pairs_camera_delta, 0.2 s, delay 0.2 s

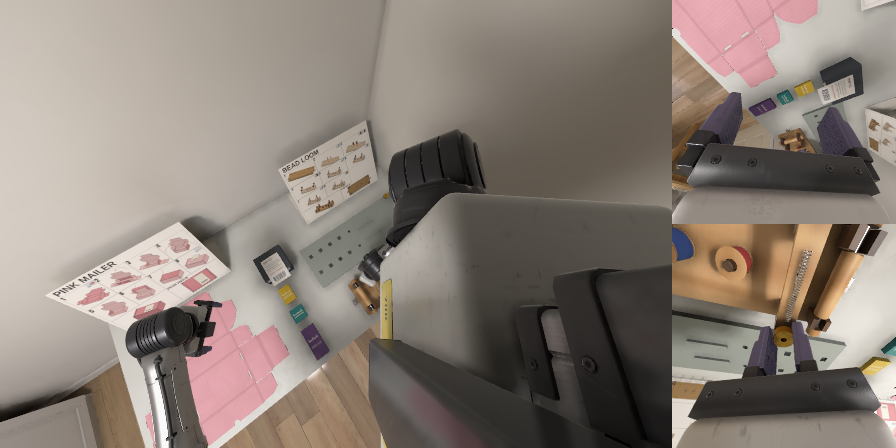R 126 193 852, 0 37 93, -52 80 -31, 22. L -337 269 590, 0 36 93, 7 -93 36, 94. Base. Head -86 69. Camera 976, 0 -36 -93

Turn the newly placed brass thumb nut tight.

R: position x=+0 y=+0 z=+0 rotation rx=+0.3 ry=+20.4 rz=+52.2 grip=-22 | L: position x=+0 y=+0 z=+0
